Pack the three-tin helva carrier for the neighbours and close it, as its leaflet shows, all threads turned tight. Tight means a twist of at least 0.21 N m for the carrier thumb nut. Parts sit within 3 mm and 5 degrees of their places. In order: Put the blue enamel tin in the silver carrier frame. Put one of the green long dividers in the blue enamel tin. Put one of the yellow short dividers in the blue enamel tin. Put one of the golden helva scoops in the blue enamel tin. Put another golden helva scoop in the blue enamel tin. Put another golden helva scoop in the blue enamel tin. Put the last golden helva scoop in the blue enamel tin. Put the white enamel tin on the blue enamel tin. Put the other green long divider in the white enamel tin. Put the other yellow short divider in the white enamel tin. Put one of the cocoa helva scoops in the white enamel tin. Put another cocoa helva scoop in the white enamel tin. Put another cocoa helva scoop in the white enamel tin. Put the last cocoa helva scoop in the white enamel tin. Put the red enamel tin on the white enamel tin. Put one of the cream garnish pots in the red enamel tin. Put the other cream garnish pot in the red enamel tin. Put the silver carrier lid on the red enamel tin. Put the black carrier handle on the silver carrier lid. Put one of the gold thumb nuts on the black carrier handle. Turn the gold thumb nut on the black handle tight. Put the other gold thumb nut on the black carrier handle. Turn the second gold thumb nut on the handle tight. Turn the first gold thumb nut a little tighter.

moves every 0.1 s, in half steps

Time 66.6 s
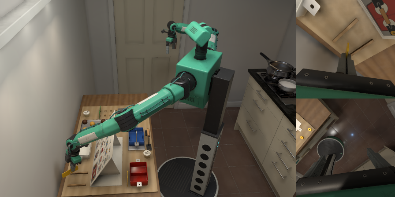C535 R554717738500600500549500587110e643685757 L394805488484598486566500425002e479700485

hold
L508478513
L514456530500498500500
L521434547503488499500
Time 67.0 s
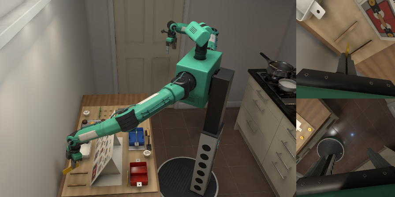C535 R554717737500600500549500587110e643685757 L396800492485598486567500426002e481698483

L527420559503474497500
L532408569503458497500
L532402576503448497500
L534402578506440496500
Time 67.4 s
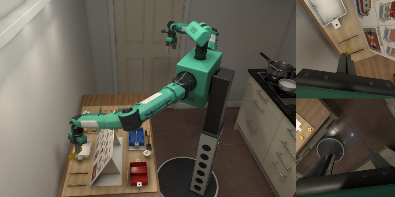C535 R555717738500600500549500587110e643685757 L402781507491598485587501451002e485694479

L534400578508434496500e496476507
L536400579508428496500e493472510
L538400579509424497500
L543406581509422497500
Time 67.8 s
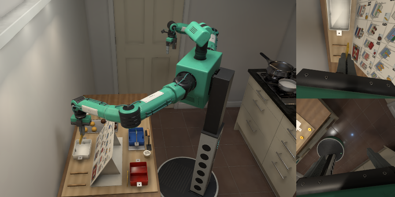C535 R554717738500600500549500587110e643685757 L409760524499599488600501502002e485689480

L553412584511422499500
L567428585510424501500
L583444583508426501500
L596462579508428502500
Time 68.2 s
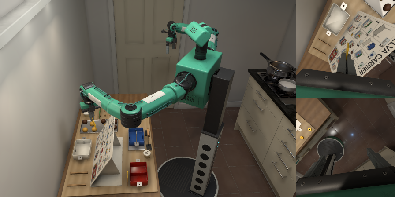C535 R555717738500600500549500587110e643685757 L423746542502600495584501554002e486687478

L606478574508432502500
L611492567508442502500
L608498562506450502500e508498496
L596500554504462501500e499496502
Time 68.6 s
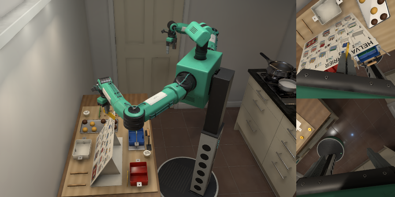C535 R555717738500600500549500587110e643685757 L445744556499600499556501583002e489688475

L580500547503476499500e494494506
L562502535503488499500
L545500525
L525500512
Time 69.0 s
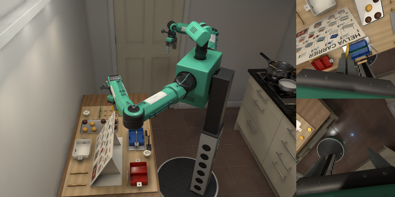C535 R555717738500600500549500587110e643685757 L456744563499600500549500587002e489687476

hold
hold
L503498499
L503498499 B499501500
B494508500
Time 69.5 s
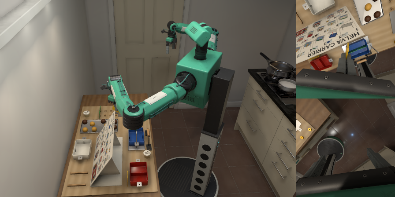C535 R554717738500600500549500587110e643685756 L457745563500600500549500587002e489687476

B486521500
B479532500
B476536500
B478531500
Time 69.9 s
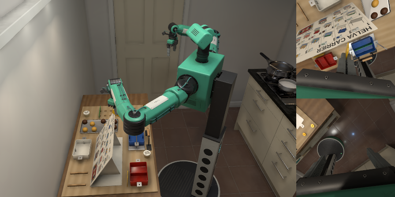C535 R556717724500600500549500587110e644685743 L458745549500600500549500587002e491688462

B486520500
L500498515498500499500
L501496523
hold
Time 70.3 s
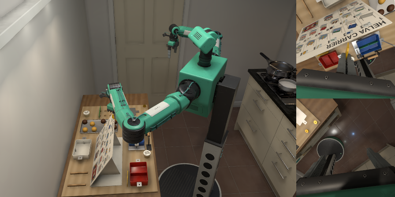C535 R556717717500600500549500587110e645685736 L458745542500600500549500587002e490687457

hold
hold
hold
hold
